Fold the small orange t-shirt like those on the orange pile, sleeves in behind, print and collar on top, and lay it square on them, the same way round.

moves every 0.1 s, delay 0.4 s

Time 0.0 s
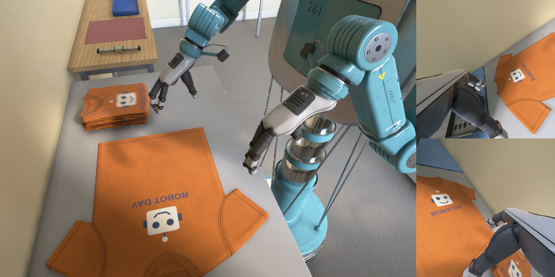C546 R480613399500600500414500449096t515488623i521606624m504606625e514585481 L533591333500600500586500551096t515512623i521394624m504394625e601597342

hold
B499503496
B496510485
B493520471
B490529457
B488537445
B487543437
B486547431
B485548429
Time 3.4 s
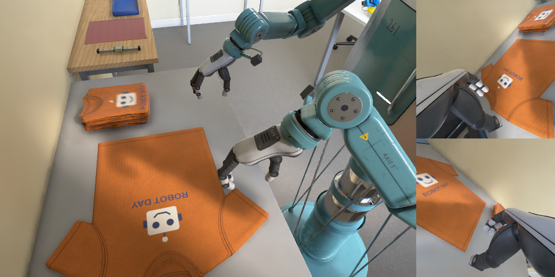C546 R505619417501600500400501491062t515509624i521585626m504586625e582583468 L522604326501600500600499509062t515491624i521415626m504414625e597596298

R479517499499496501500t500494500 L485528489500496500500i500497500
R480518499500496501500 L486528490500496501500
R481518499500496501500 L487528490500496501500
R482518498500497500500 L487528489500496500500
R483519498500497500500 L488528489500497501500
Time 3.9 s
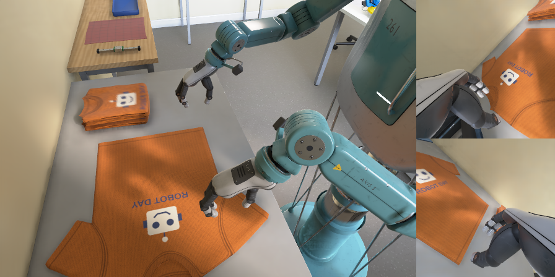C546 R493627417500600500401500484051t515514624i521581625m504582625e577582463 L513618320501600500599499516052t515486624i521419625m504418625e599596297

R484520498 L489529490500498501500
R486521497 L491530490
R486521496 L492529489
R488520497 L494525489
R491517498 L495521491
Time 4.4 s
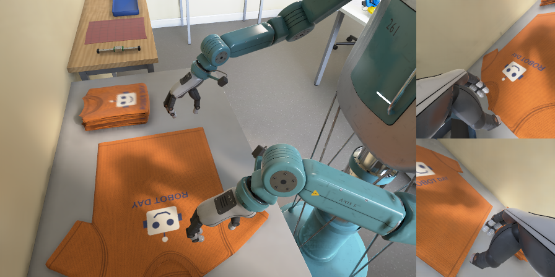C546 R482638416500600500403500477055t515512624i521582625m504582625e570580456 L505635314500600500597500523055t515488624i521418625m504418625e598596298

R494513499 L497516493
R496509499 L498511495
R498505499 L499505497
hold
R500500500
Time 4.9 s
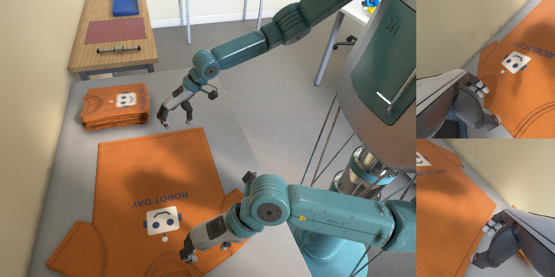C546 R476648415500600500403500477055t515512624i521582625m504582625e564578446 L501648308500600500597500523055t515488624i521418625m504418625e596596297

hold
hold
R500504500 L500505501
R501509500 L500509501
R502511499 L500511502501499500500
R503511499500499500500 L501511501
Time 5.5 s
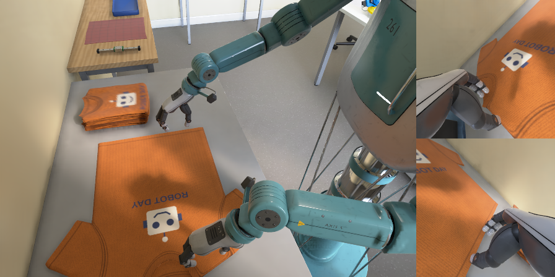C546 R475650415500600500403500477055t515512624i521582625m504582625e563578444 L501650307500600500597500523055t515488624i521418625m504418625e596595297

R502511500 L501511501
R502510500 L501510501
R501506499 L500506501
hold
hold
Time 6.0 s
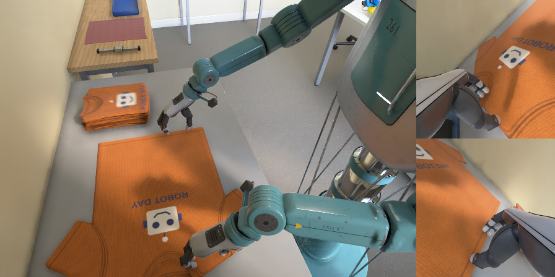C546 R476655415500600500403500476055t515512624i521582625m504582625e562578441 L501655308500600501597500524055t515488624i521418625m504418625e596596298

hold
R500501501 L500501500
R500502501 L500502500
R500503500 L500503500
R500503499 L500504500
R500503499 L500504500500500499500
R500504500 L500504500
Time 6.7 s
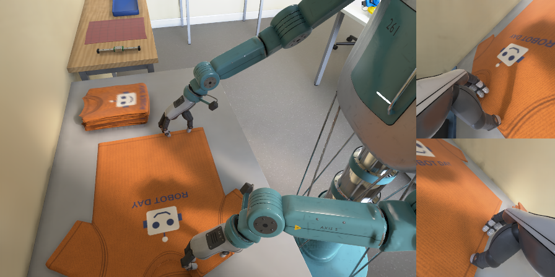C546 R476657415500600500403500476055t515512624i521582625m504582625e562577439 L501657308500600501597500524055t515488624i521418625m504418625e595596299

Rm500500501 Lm500500501
L500504500
Rm500501501 Li500499500
R501504500t500501500i500500501 L501505500m500499501
Lt501499501
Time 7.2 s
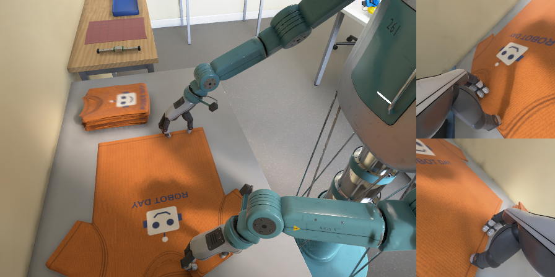C546 R476658414500600500403500476055t515511624i521582625m504581625e561577438 L501658308500600501597500524055t515488624i521419625m504418625e595595299

Rm500502501 Lm500498501
Ri500501500
hold
Rt500502500m500502501 Lm500498501
Li500498501
Rt500504500i500498499m500498500 Lt501498499i500502500m500502500
Rt500506500i500495500m500495500 L501505500t500496499i500505500m500505500
L501504500t500495500
Rt500505500i500496500m500496500 Lt500495500i500505500m500504500
R502503501t501506500i500497500m500499500 Lt500495500m500501500
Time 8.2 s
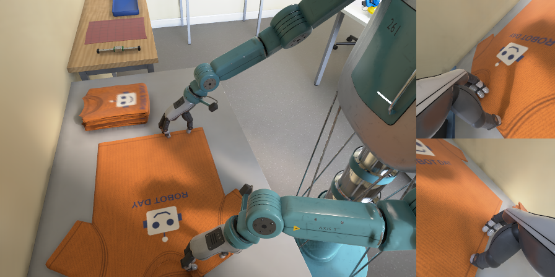C546 R476658414499600500403499476055t515511624i521581626m504581625e561577438 L501658308500600500597500524055t515488625i521418625m504419625e595595299

Rt501516497i500490498m500496499 Lt501485498i500509499m500505499
Rt502524495i500484497m500492499 Lt502476495i500516497m500508498
Rm500492498 Lt502478495m500509498
Rt500508499i500493499m500494500 Lt500490498i500508499m500506500
Rt499498502i500499501 Lt499501501i500502500m500503501
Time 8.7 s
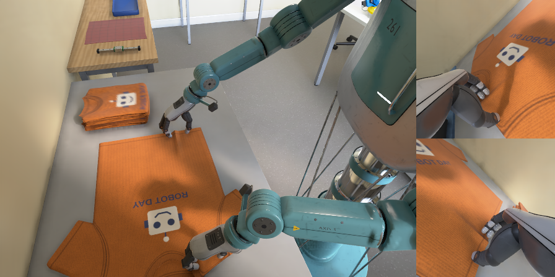C546 R476658414500600500403499476043t515518624i521576625m504576625e561577438 L501658308500600501597500524044t515483624i521424625m504423625e595595299

Rt499494502i500502501m500498501 Lt499506502i500500501
Rt499494502 Lt499506502i500499501m500501501
Ri500501501m500499501 Lt499505502
Rt500496501i500501501 L501503500i500498501
R501503501t500495501i500503501m500501501 L501504500t500504501i500497501m500499501
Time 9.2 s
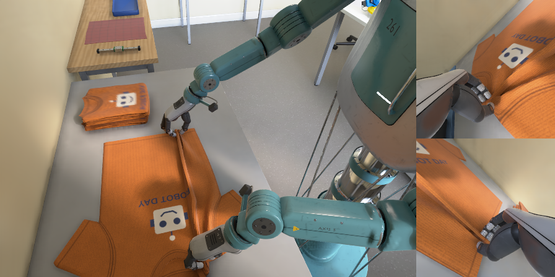C546 R476658414500600500403500476013t516537621i521562623m504567624e561577438 L501659308500600501597500524012t517463621i521437623m504433624e595595299

R501504501t500494501i500505501m500502501 Lt500505501i500495501m500498501
Rt500494501 L501505500t500505501m500497501
Rt500495501i500505501m500503501 Lt500505501i500494501
Rt500495501 Lt500505501m500497501
Rt500495501i500504501m500503501 Li500495501m500497501
Rt500496501i501504501m500503501 Lm500497501
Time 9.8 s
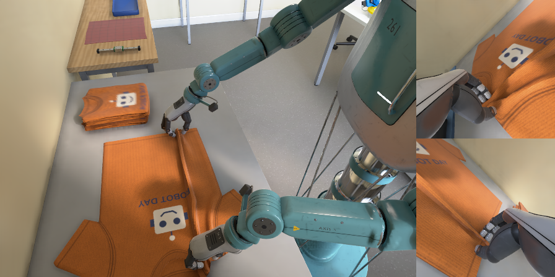C546 R476658414499600500403499476021t515529623i521565625m504566624e561577438 L501658308500600500597500524022t515471624i521436624m504434624e595595300

Rt500496501 Lt500504500i501496501
hold
Rm500502501 Lt500503501m500497502
Rt500498501 Li500496502
Lt500496499i500501500m500500501
Rm500501501 Lt501490498i499506499m500503499
Ri499502500 Lm500504499
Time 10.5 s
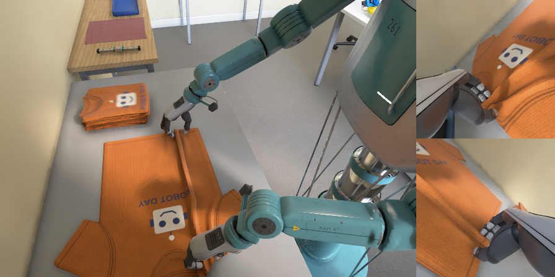C546 R476658414499600500403499476029t515525624i521568625m504569625e561577437 L501658308500600501597500524028t515475624i521432625m504432625e595595300

Lt500495499i500503499m500502499
Rt500499500i499501500 Lt500499500
Lt500502501i500499501m500500501
Ri500499500 Lt500503501m500499501
Li500499501
Rt499500500 Lm500500501
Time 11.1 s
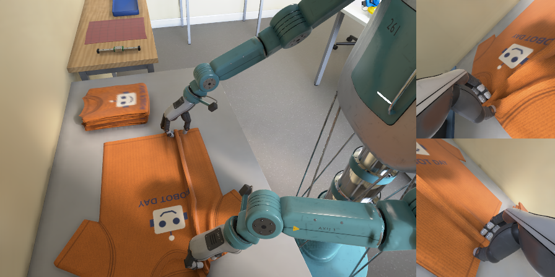C546 R476658414500600500403499476030t515524625i521570625m504569625e560577437 L501658308499600500597500524017t516468623i521436624m504435624e595595300

Rt500502500i501498500m500498501 Lt500499500i501500500
Rt500506500i500495500m500495500 Lt500492498i500505499m500503500
R502504501i500495500m500495500 L502504500t501483495i500510497m500506498
Rt500506500i500495500m500494500 Lt502478492i499514495m500508497
Rt500506500i500495500m500495500 L501504500t502482493i499512496m500507498
R501503501t500506500i500495500m500495500
Rt500506500i500495500m500495500 Li500511496m500505499
Rt500506500i500494500m500495500 L501504500t502485494
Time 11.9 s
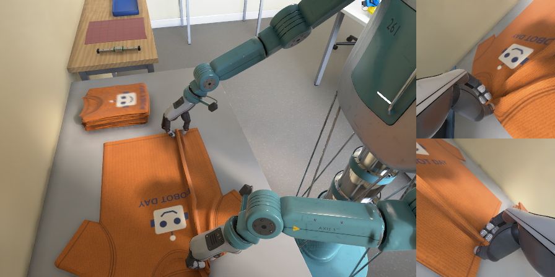C546 R476658414500600500403500476021t515528625i521565625m504564625e561577438 L501659308500600501597500524004t516460621i521442623m504439623e595595300

Rt500506500i500494500m500495500 Lt502484494i500512496m500506499
Rt500507499i500494500m500495500 Lm500506498
Rt500507499i500494500m500495500 Lt501483493i499513496
Rt500508499i500493499m500494499 Lm501507497
Rt500503499i500492498m500494499 Li499514495
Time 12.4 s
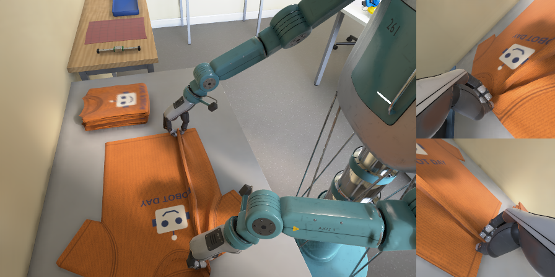C546 R476658414500600500403500476007t515535625i521558626m504557625e561577438 L501659308500600501597500524001t516459621i521443623m504442623e595595300

Ri500495499m500493499 Lt502481492
Rt501513496i499491497m500496498
R502504501t502524491i498485494m501494496
Rt503533486i497481491m501491494 Lm500507498
hold
